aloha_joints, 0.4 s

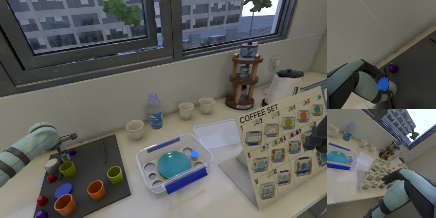R joints 157 68 -89 129 139 -100 123, 363 -77 1138, 0 0 -100, 100 0 0, 81, tips 13 -10 103, 18 89 104, 3 90 105. L joints 13 75 7 83 67 -88 88, 471 662 815, 0 0 -100, -45 -89 0, 24, tips 13 -21 105, 18 -57 106, 3 -57 105. Torso joints 161. Base. Camera 207 38 1297, 78 36 -51, 37 -92 -9
[0.226, 1.302, 0.117, 1.448, 1.176, -1.539, 1.531, 0.30, 0.013, -0.021, 0.105, 0.018, -0.057, 0.106, 0.003, -0.057, 0.105, 2.747, 1.188, -1.559, 2.248, 2.422, -1.750, 2.142, 1.00, 0.013, -0.010, 0.103, 0.018, 0.089, 0.104, 0.003, 0.090, 0.105, 0.161, 0.000, 0.000, 0.000]

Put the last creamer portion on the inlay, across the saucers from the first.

[0.307, 1.394, 0.113, 1.633, 1.357, -1.745, 1.638, 0.11, 0.013, -0.029, 0.103, 0.017, -0.052, 0.105, 0.003, -0.055, 0.105, 2.746, 1.188, -1.559, 2.248, 2.421, -1.750, 2.142, 1.00, 0.013, -0.010, 0.103, 0.018, 0.089, 0.104, 0.003, 0.090, 0.105, 0.161, 0.000, 0.000, 0.000]
